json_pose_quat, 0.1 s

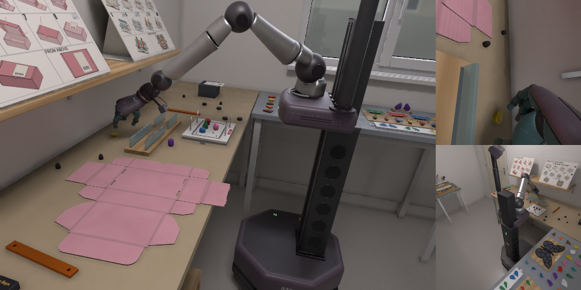R 735 225 842, 38 -34 -86, 67 75 -1, 35, tips 15 12 124, 15 81 125, 6 44 74, -10 40 66, -21 39 60. Base. Camera 173 1243 1294, 16 -89 -42, -97 -21 7
{"arm": {"position": [0.735, 0.225, 0.842], "rotation": [0.247, 0.343, 0.901, -0.097], "gripper": 0.035, "thumb": [0.015, 0.012, 0.124], "index": [0.015, 0.081, 0.125], "middle": [0.006, 0.044, 0.074], "ring": [-0.010, 0.040, 0.066], "little": [-0.021, 0.039, 0.060]}, "base": [0.000, 0.000, 0.000]}

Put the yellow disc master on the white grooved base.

{"arm": {"position": [0.777, 0.223, 0.824], "rotation": [0.246, 0.337, 0.905, -0.090], "index": [0.015, 0.082, 0.126], "little": [-0.022, 0.039, 0.060]}}
